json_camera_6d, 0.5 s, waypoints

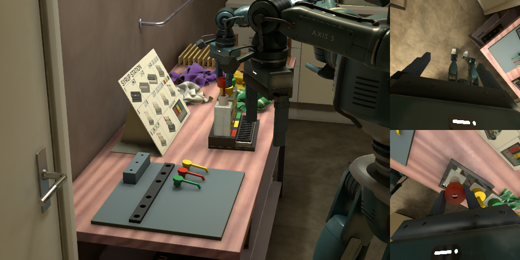R 95 -160 2080, -1 92 39, -55 -33 77, 43. L 128 -5 1166, 0 92 39, -33 -37 87, 110. Base. Camera 884, 0 -92 -39
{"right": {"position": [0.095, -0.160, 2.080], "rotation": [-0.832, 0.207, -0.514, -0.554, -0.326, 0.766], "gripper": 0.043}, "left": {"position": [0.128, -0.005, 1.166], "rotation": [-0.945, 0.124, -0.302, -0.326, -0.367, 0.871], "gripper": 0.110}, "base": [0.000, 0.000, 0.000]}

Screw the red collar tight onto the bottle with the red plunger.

{"right": {"position": [0.096, -0.150, 2.084], "rotation": [-0.833, 0.207, -0.513, -0.554, -0.327, 0.766], "gripper": 0.033}, "left": {"position": [0.128, -0.005, 1.166], "rotation": [-0.945, 0.124, -0.302, -0.326, -0.367, 0.871], "gripper": 0.110}, "base": [0.000, 0.000, 0.000]}
